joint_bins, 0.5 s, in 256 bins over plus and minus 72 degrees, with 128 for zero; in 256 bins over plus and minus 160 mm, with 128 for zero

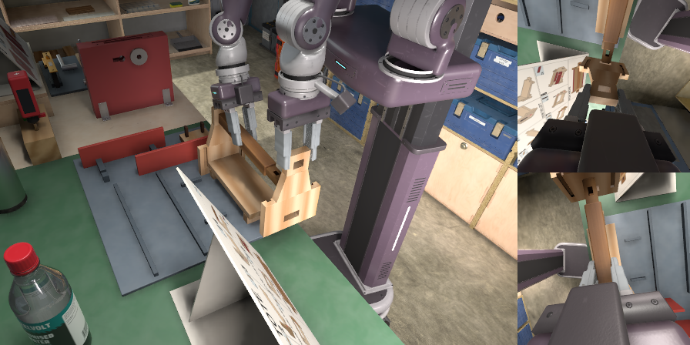R joints -34 37 28 85 47 29 -111, 390 126 171, -9 37 -92, 97 23 0, 27. L joints 17 6 36 111 -13 27 -82, 345 303 240, -2 10 -99, -97 -23 0, 46. Torso joints 873. Camera 594 810 656, -26 -73 -63, -95 30 4

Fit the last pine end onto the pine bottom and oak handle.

133 124 132 129 135 130 116 46 124 133 132 125 125 123 135 98 128
